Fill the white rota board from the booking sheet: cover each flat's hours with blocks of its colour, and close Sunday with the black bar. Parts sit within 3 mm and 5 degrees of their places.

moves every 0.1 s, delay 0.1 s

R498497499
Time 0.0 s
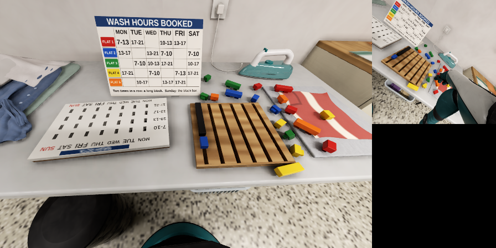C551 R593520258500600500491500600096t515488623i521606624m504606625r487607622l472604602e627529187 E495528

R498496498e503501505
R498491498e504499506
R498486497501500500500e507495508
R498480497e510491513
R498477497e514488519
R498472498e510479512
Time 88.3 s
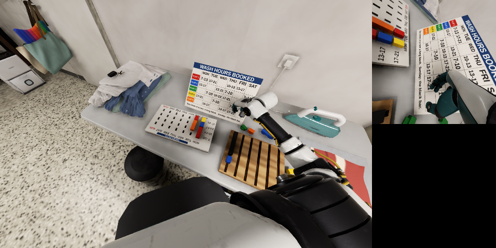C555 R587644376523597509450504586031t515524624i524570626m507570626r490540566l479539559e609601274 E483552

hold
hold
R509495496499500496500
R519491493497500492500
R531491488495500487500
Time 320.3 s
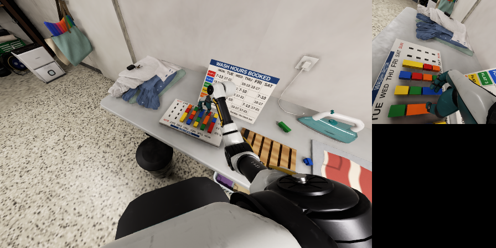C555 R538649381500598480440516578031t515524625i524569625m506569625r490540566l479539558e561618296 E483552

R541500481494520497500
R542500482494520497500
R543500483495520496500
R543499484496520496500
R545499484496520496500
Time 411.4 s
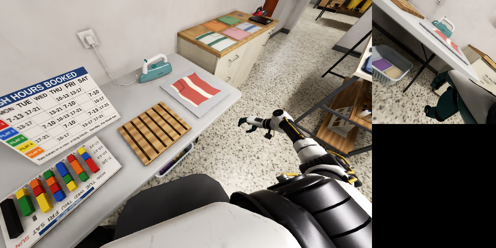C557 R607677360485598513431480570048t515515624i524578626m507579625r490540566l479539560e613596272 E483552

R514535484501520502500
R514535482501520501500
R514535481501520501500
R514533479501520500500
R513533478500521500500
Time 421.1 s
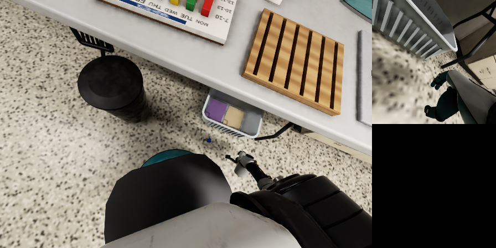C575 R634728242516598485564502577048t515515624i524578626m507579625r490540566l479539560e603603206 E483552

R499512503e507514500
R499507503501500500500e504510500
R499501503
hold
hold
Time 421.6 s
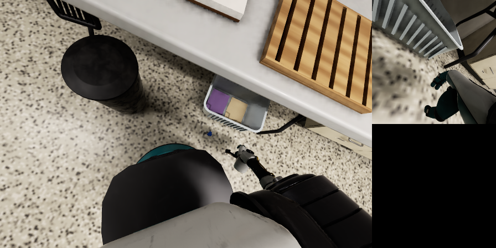C578 R636720235516598486565501576048t515515624i524578626m507579625r490540566l479539560e607596198 E483552

hold
hold
hold
R491503506501501501500
R481506514502502502500
R470510524502503503500
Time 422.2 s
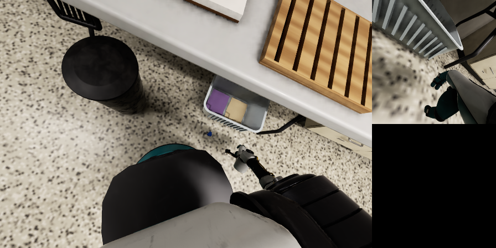C578 R636720236515598486565501576048t515515624i524578626m507579625r490540566l479539560e606597198 E483552

R463511529502504503500
R458512534502504504500
R457510534502504504500
R458508534502503504500
R458506532502503505500
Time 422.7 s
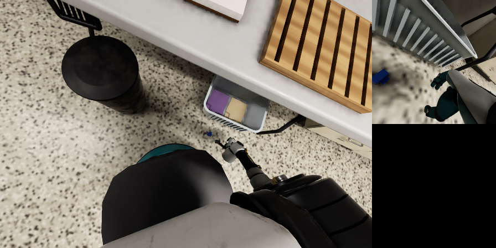C578 R617727251509599489570502572048t515515624i524578626m507579625r490540566l479539560e598605203 E483552

R462504530501502505500
R467502526501502504500
R472501522501501503500
R476500518501501503500
R481499514500501503500
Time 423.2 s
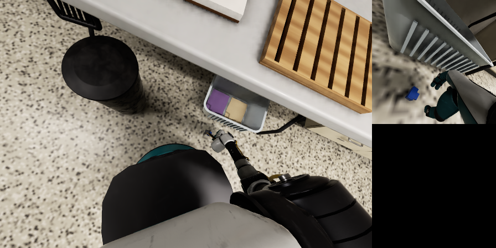C578 R598729265501600491572505569048t515515624i524578626m507579625r490540566l479539560e590611209 E483552

R487499510
R493499506
R497499502
hold
hold
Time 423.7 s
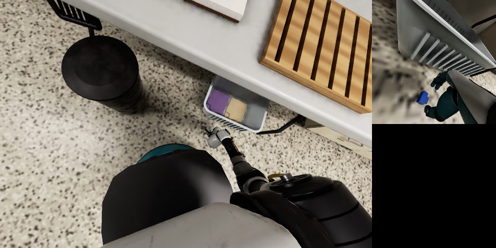C578 R592729270498600491573507568048t515515624i524578626m507579625r490540566l479539560e587613212 E483552

hold
hold
R500499498
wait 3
R500506500500500501500
R501515501
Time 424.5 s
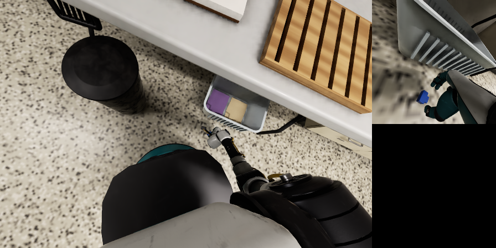C578 R592730269498600491573507568048t515515624i524578626m507579625r490540566l479539560e587613211 E483552

R500521502499500501500
R500522502499500501500
R500518501
R500514500
R500509499
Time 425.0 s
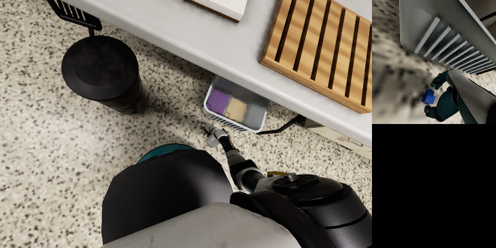C578 R593739270496599490572510568048t515515624i524578626m507579625r490540566l479539560e581616222 E483552

R500506500
hold
hold
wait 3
Rt500505500i500495500m500495500
hold
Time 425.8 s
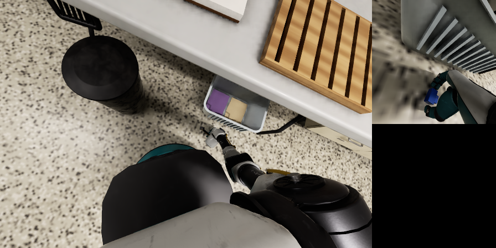C578 R593743270496599490572510568048t515515624i524578626m507579625r490540566l479539560e578617227 E483552

Rt500505500i500495500m500495500
Rt500504500i500494500m500495500
Rt500504500i500495500m500495500
Ri500494500m500495500
Rt500499500i500499500m500498500
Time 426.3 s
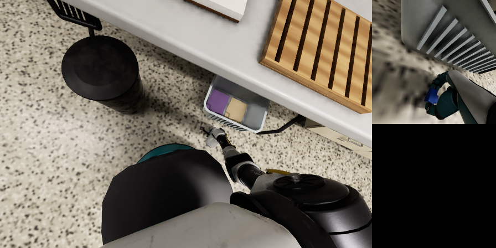C578 R593743270496599490572510568035t515521624i524571626m507572625r490540566l479539560e578617227 E483552

Rt500506499i499497499m499497499r500500499l500500499
Rt501514497i499494498m499495498r500500497l500500497
Rt501519496i499492498m499493497
Ri499492498r500500497l501500497
Rt501518496i499491498m500492497r500500497l501501498
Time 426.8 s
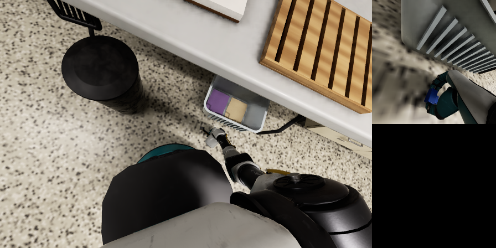C578 R593743270496599490572510568032t515522624i524569625m506569625r490540564l479539557e578617227 E483552

Rr500500497l501501498
Rr500500497l500500498
hold
Rr500500497l500500498
R502494500501500499500
R506488499502500498500
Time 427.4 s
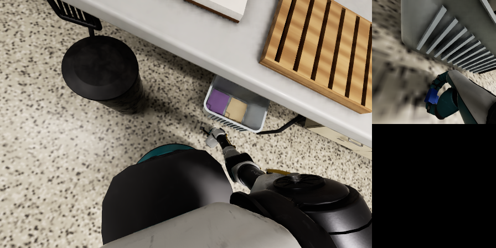C578 R593743270496599490572510568031t515523624i524569625m506569625r491540559l479540554e578617227 E483552

R514479493503499496500r499501499l500501498
R521474485503497494500
R528471477503494493500
R532472471502492493500i499491498m500492498r500502499l500501499
R536475466502491494500
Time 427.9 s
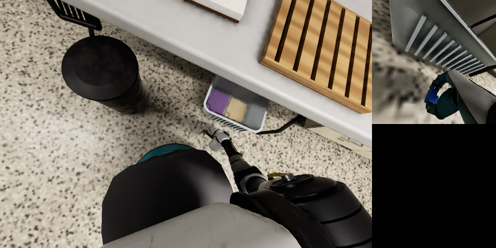C578 R599735266503600493571503570031t515523624i524569625m506569625r490540557l479541551e586613213 E483552

R537478464501490494500
R537481464500489495500
R536482466499489496500
R530485470499490497500
R522489477499492498500
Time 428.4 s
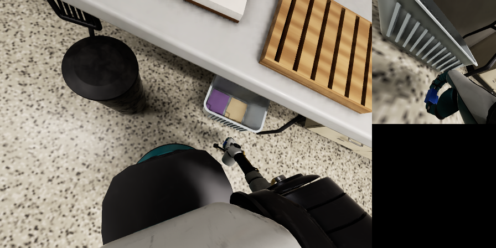C578 R619724249514599496557495582031t515523624i524569625m507569625r490542556l478542551e599602198 E483552

R512493487
hold
hold
hold
R500498501
R500495501e499498501
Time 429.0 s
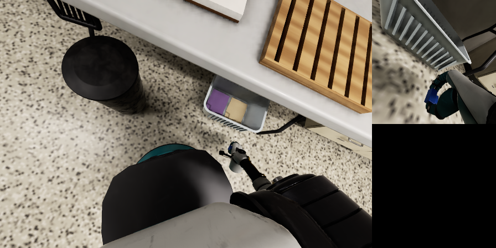C578 R625721242516599496551495586031t515523624i524569625m507569625r490542556l478542551e603598195 E483552

R499490502e498494501
R499485502e498489500
R499481502e497485500
R500478502501500500500e497482500
R500474502e498478499
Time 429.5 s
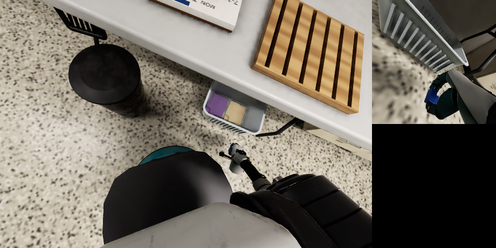C577 R623723248516599496550495586031t515523624i524569625m507569625r490542556l478542551e602601199 E483552

R500471500e500475497
R499470500e500474497
R500472499e499476498
R499475500e497478500
R500475500e497478499
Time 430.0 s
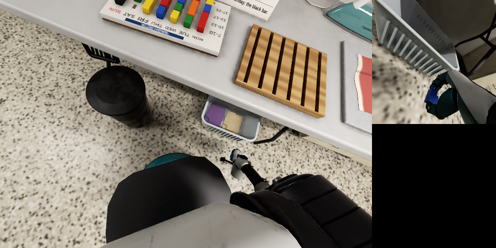C573 R621729260516599498549494587031t515523624i524569625m507569625r490542556l478542551e599607208 E483552

R499475500e498478499
R500476499e497479499
R499478499e496480501
R500476499e497479500
R500476500e497479501
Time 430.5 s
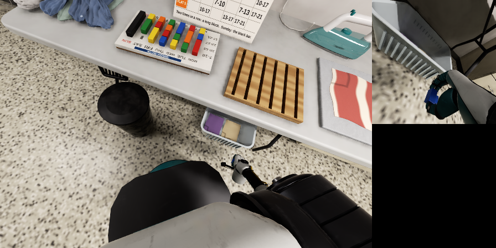C569 R618734269516599498548494587031t515523624i524569625m507569625r490542556l478542551e596613217 E483552

R501476499e497478501
R500476499e497478501
R500476499e497478501
R499475499e498478500
R499476499e498478501
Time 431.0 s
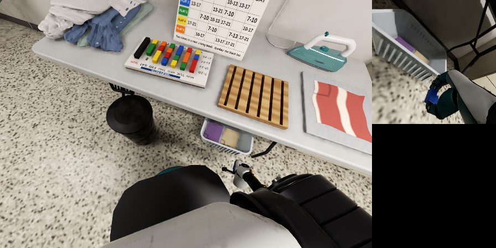C565 R615738278516599498548494588031t515523624i524569625m507569625r490542556l478542551e592618225 E483552

R500475499e499477500
R500476499e498478501
R500476499e499478500
R500477499e498479501
R500476499e499478501
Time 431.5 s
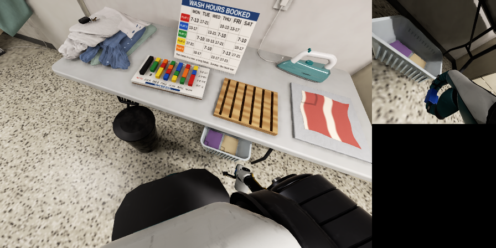C561 R613742285516599498547494588031t515523624i524569625m507569625r490542556l478542551e590621232 E483552

R500475499t503517496r500501499e499477501
R500476499e498478501
R500477499e498479502
R500476499499500500500e499478501
R500476499e499478501
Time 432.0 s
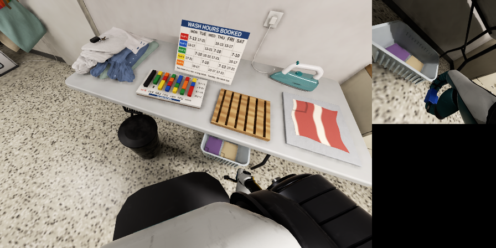C558 R611744291516599498547494588031t516523624i524569625m507569625r490543556l478542550e587623238 E483552

R500475499e499478501
R500475499e498478501
R499475499t501518496m499493498e498477501
R499477499e497478503
R499480499e493481507
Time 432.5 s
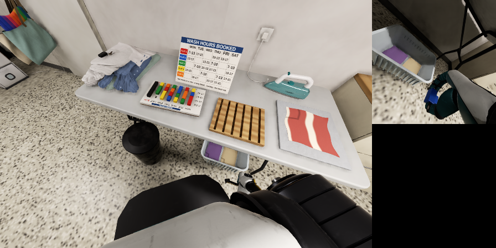C556 R610746295516599497547495588031t516523624i524569625m507569625r490543556l478542550e585625243 E483552

R500484499499500499500e493484508
R500489499e495489506
R500494499e498495502
hold
Rt500517496
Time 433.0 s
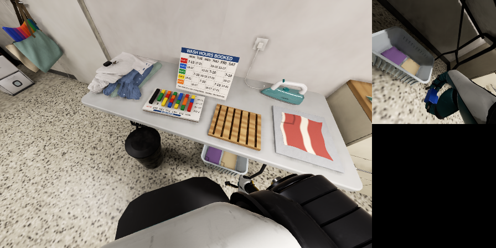C555 R609749297516599496547496588031t516523624i524569625m506569625r490543556l478542550e582627248 E483552

hold
hold
R499495500501496501500
R499492500502491502500
R498488499503486503500
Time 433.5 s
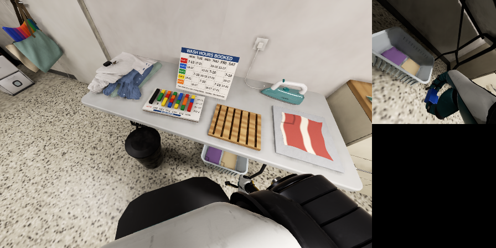C555 R609748298516599497546495589031t515523624i524569625m506569625r490543556l478542550e582627247 E483552

R495486498503483503500
R493484496502480504500
R491483495501480505500
R489482494500480505500
R487481494500480505500
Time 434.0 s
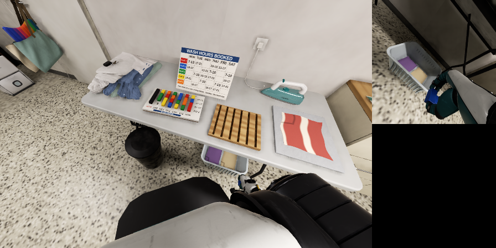C555 R606742296509599504518494598031t515523624i524569625m506569625r490543556l478542550e589622238 E483552

R485479493499480505500
R483478492498480506500
R482477492498481506500
R481477493497481507500
R480476493496481507500
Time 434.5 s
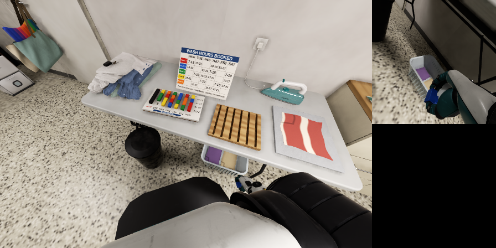C555 R599734292499600504485496599031t515523624i524569625m506569625r490543556l478542550e598615231 E483552

R479474493495481507500
R478473493495481507500
R478472494494482507500
R478471495493482507500
R477469495493482506500
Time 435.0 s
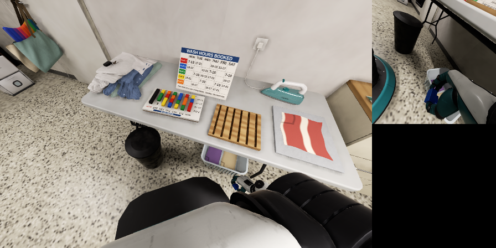C555 R590723288488599495457500590031t515523624i524569625m506569625r490543556l478542550e606607228 E483552

R477467497492482506500
R477466497491482506500
R478465499490482505500
R478463500489483504500
R479460502488483502500
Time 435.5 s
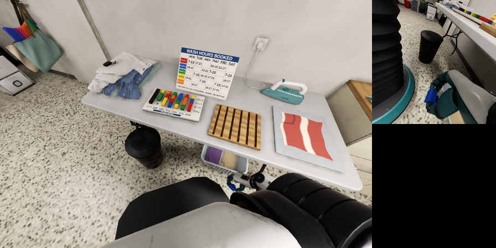C555 R578706285483595475429506570031t515523624i524569625m506569625r490543556l478542550e615598232 E483552

R480458503488483500500
R481454506488484498500
R484453508488485496500
R487449513488486492500
R490448518489488489500
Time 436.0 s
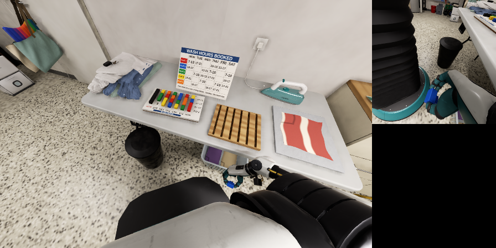C555 R569685286494588453413519545031t515523624i524569625m506569625r490543556l478542550e622588245 E483552

R493447526492492485500
R497450532496496483500
R501455538501501482500
R503460542504505483500
R504466544507509486500
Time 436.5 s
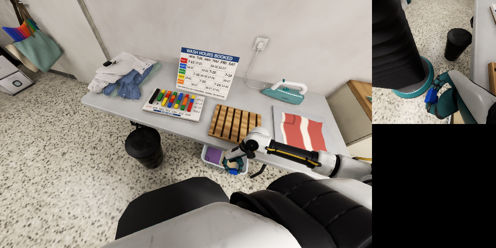C555 R568661298522581445417544533031t515523624i524569625m506569625r490543556l478542550e626575264 E483552

R504471545510511488500
R505476544512513490500
R504480544513515493500
R505483543513515495500
R505486542513515496500
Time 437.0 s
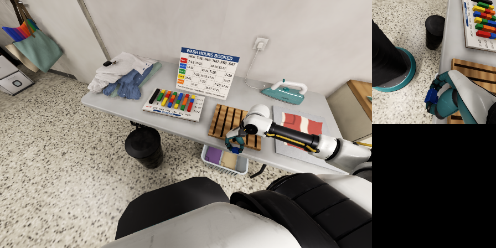C555 R571647321528584454435552556031t515523624i524569625m506569625r490543556l478542550e625574271 E483552

R505489540513516498500
R505491539513516499500
R505492539513516500500
R504494538512517500500
R504496537512517501500
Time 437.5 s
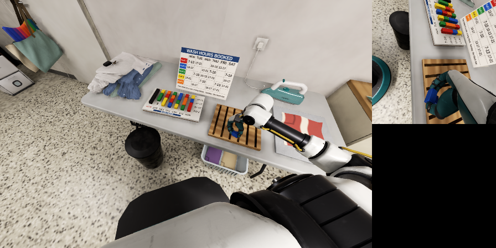C555 R574642342519592467455538581031t515523624i524569625m506569625r490543556l478542550e620587271 E483552

R504499535512517501500
R503501534511517502500
R502504533511517502500
R499506532510518502500
R497508530509517502500
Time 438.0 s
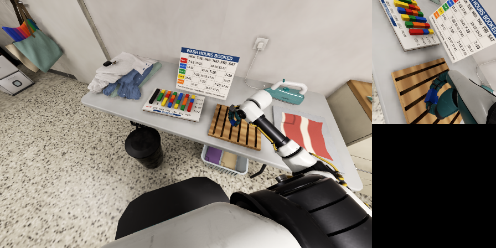C555 R575643360508598481481521596031t515523624i524569625m506569625r490543556l478542550e607604273 E483552

R494508525508515502500
R494508519506511501500
R495505510504507500500
hold
hold
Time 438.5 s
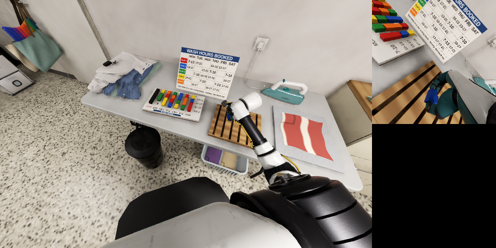C555 R574647371502600491503509600031t515523624i524569625m506569625r490543556l478542550e592616276 E483552

hold
hold
B502500498
B509500490
B520500478
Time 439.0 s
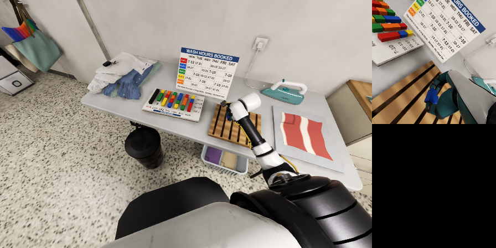C555 R573647372502600491504509600031t515523624i524569625m506569625r490543556l478542550e591617276 E483552

B530501467
B538501459
B543500453
B545499450
B545500450
